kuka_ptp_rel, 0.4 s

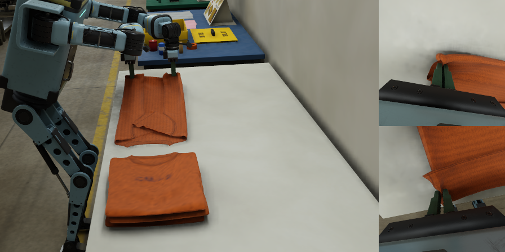R joints 96 -7 -97 94 75 -85 102, 326 127 862, 0 1 -100, 0 -100 -1, 8. L joints 91 27 -81 87 73 -88 59, 526 126 862, 0 -1 -100, 1 -100 1, 3. Torso joints 451. Base. Camera 528 -2080 1584, 3 91 -41, 100 -4 -3

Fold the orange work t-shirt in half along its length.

R: PTP_REL {A1 1.56, A2 -0.14, A3 2.11, A4 0.86, A5 1.66, A6 -1.94, A7 0.36}
R: GRIP(7.2)
L: PTP_REL {A1 1.44, A2 0.68, A3 1.21, A4 1.61, A5 1.30, A6 -2.17, A7 0.56}
L: GRIP(0.7)
